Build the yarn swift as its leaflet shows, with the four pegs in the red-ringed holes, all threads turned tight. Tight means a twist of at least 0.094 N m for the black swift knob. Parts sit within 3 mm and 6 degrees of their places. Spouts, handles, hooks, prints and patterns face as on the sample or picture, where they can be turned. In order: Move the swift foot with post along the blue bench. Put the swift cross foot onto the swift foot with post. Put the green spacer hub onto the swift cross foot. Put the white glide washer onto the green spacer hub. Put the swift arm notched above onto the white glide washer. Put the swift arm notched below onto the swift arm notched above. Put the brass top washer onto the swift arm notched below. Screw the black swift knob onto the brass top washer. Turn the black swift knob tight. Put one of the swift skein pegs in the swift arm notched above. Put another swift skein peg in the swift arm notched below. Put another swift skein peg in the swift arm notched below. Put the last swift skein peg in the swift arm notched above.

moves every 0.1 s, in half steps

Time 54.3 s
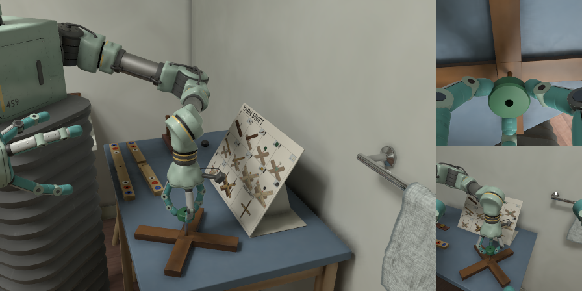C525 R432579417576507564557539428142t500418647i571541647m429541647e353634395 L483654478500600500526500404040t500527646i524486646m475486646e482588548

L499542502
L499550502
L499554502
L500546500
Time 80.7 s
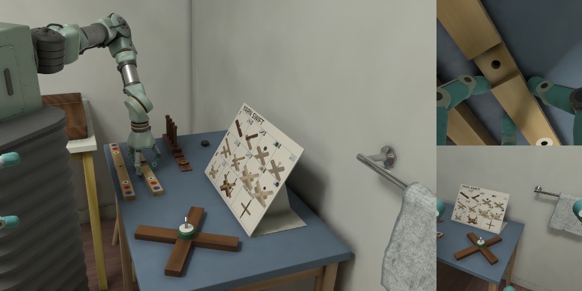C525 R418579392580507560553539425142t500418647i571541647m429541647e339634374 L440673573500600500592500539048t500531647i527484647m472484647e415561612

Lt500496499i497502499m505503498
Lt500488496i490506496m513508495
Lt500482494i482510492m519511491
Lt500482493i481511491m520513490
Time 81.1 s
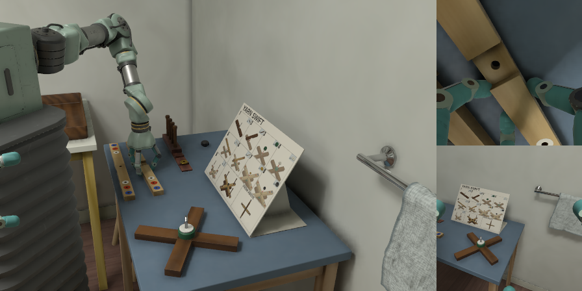C525 R418579392580507560553539425142t500418647i571541647m429541647e339634374 L440673573501600500592500539038t500529646i521485645m480485645e415561612

Lt500482494i484512493m516513492
Li489512494m512513493
Li490512495m511513494
hold
Lt500482493i491513494m510514494
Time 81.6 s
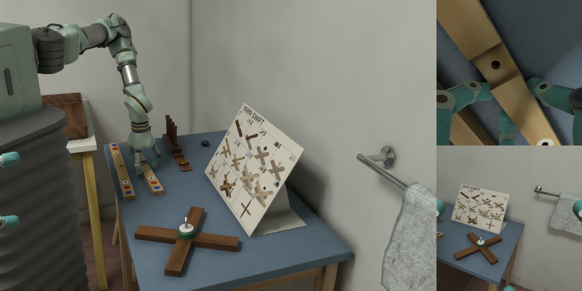C525 R418579392580507560553539425142t500418647i571541647m429541647e339634374 L440673573501600500592499539036t500530647i519486644m481485645e415561612

hold
L498490500
Re500500500 L498472500i491514494m510515494e490484502
Re500500500 L499444490500502500500e481472505
L506414474500506500500e474468504
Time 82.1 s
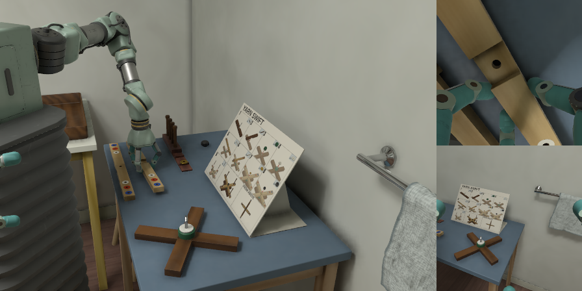C525 R418579392580507560553539425142t500418647i571541647m429541647e339634374 L440670573501600500592500539036t500530647i519487645m481486645e413559613

L513398447500510500500i492513494m508515494e484478502
L523400420502514500500
L530414398502518500500
L537430384502520500500
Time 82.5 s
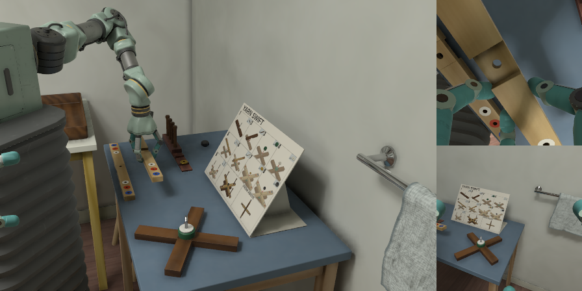C525 R418579392580507560553539425142t500418647i571541647m429541647e339634374 L444654562501600500594499533036t500531647i520487644m481487645e414557612

L539444377502522500500i493513495m507515495
L540454372500522500500
L539460368500522498500
L540466366500522498500
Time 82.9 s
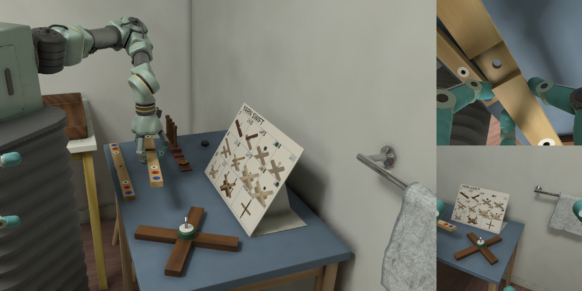C525 R418579392580507560553539425142t500418647i571541647m429541647e339634374 L451646541501600500598499521036t500531647i519487645m481487645e433563604

L540472366501522498500t500480492i494514495m506515494
L540476366502522500500
L540480364502522500500e625518376
L542484364502524500500i495513495m505515495e615508368
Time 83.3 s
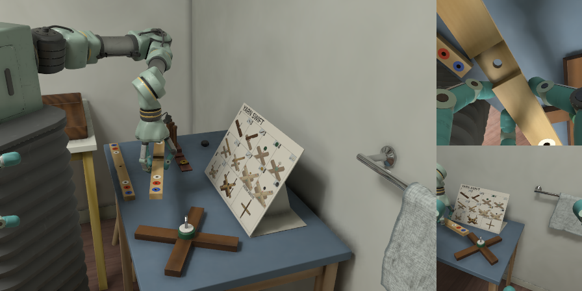C525 R418579392580507560553539425142t500418647i571541647m429541647e338634374 L458643519501600501600498508036t500531647i520488645m481487645e455568587

L542488364501524498500e603502359
L542492366501524498500
L540496366500522498500t500479492i496514496
L540502366500522498500
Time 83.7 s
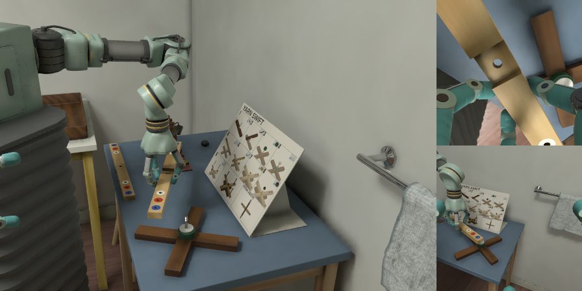C525 R418579392580507560553539425142t500418647i571541647m429541647e338634374 L466642497502600501600498495036t500531647i520488645m481487645e470569565

L540510372500522498500
L537522384501520498500
L527530411500516498500
L515534447
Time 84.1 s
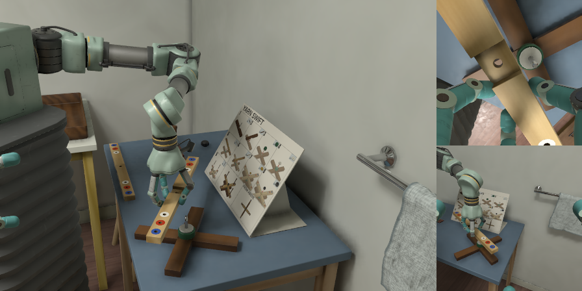C525 R418579391580507560553539425142t500418647i571541647m429541647e338634374 L473645477503600502599497483036t500531647i520488645m481487645e477571545

L505528478500504500500
hold
hold
Li495514495m504515496
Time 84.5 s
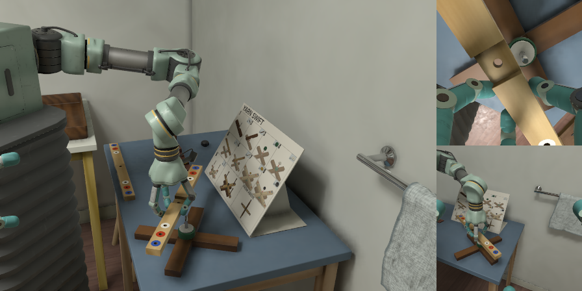C525 R418579392580507560553539425142t500418647i571541647m429541647e338634375 L473649474503600501598498482036t500531647i520488645m481487645e478574542

hold
hold
hold
hold
L499498504
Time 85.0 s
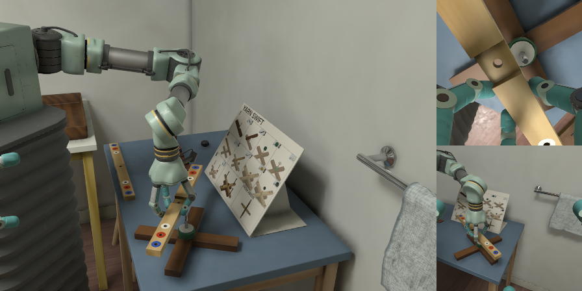C525 R418579392580507560553539425142t500418647i571541647m429541647e338634375 L473649474503600501598498482036t500531647i520488645m481487645e478574542

hold
hold
L499496502
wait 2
L504500493
